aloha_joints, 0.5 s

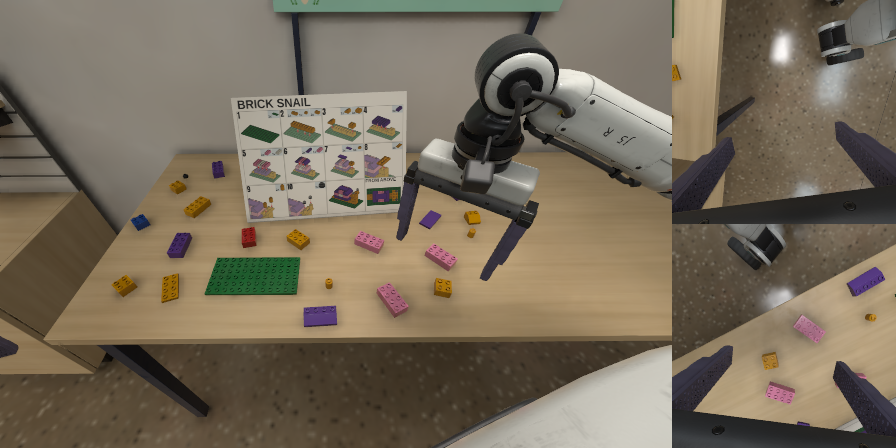R joints 62 66 -47 125 -90 110 -68, 359 -299 180, 0 0 -100, 84 54 0, 128. L joints 115 71 -108 125 -80 90 -41, 360 300 179, 0 0 -100, -100 7 0, 128. Torso joints 323. Base. Head -22 45. Camera 145 -30 535, 66 -26 -71, -37 -93 0
[2.003, 1.231, -1.877, 2.176, -1.400, 1.575, -0.714, 1.00, 1.088, 1.149, -0.827, 2.175, -1.563, 1.922, -1.189, 1.00, 0.323, 0.000, 0.000, 0.000, -0.382, 0.784]

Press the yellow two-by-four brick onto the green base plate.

[2.004, 1.231, -1.876, 2.177, -1.398, 1.577, -0.714, 1.00, 1.088, 1.150, -0.826, 2.176, -1.561, 1.923, -1.189, 1.00, 0.323, 0.130, 0.003, 0.042, -0.382, 0.784]
